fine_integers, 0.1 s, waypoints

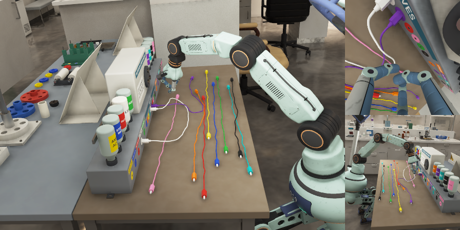R 388 -590 100, 16 -37 -92, -4 -93 37, 15, tips 0 -15 144, -10 -5 127, -16 9 147. Base. Camera 725 904 767, -20 -86 -47, -96 27 -9
38848,-58952,9991,27522,-162,2270,1451,0,-1544,14400,-1005,-543,12683,-1641,939,14657,0,0,0

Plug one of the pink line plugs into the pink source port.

38044,-59956,9777,27120,-3484,2118,1530,0,-1586,14457,-1019,-542,12684,-1627,967,14614,44,-18,11
